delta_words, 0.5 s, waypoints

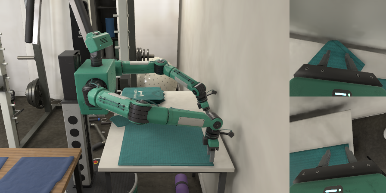R 328 825 1129, 1 100 1, -3 1 -100, 50. L 423 827 1594, 37 93 -1, -3 0 -100, 49. Base. Camera 1657, -1 39 92, 100 2 0

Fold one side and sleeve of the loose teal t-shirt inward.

R left 3 down 14 L right 6 down 13
